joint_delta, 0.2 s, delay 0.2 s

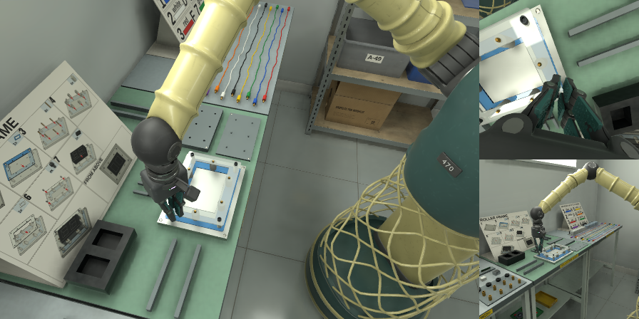R joints 125 20 33 90 132 55 108, 828 -151 926, 0 0 -100, 94 34 0, 8. Torso joints 605. Base. Camera 843 234 1568, -26 -57 -77, -94 34 6

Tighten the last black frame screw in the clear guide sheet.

R499500500499501500500513 B500500500
